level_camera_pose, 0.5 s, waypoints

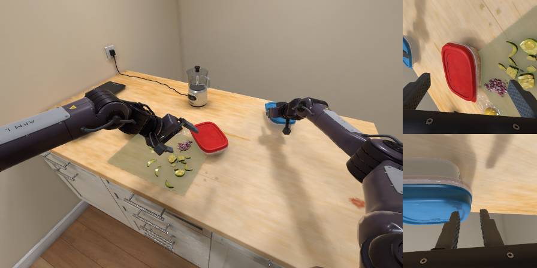R 358 518 742, -8 62 78, -99 0 -10, 28. L -67 427 448, 54 75 39, -75 63 -17, 110. Camera 595, 0 66 75, 100 0 0
R589630436492562578401500490028 L483607362554575539425563483110

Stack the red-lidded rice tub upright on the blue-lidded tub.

R590631436492562578401500489018 L484607362
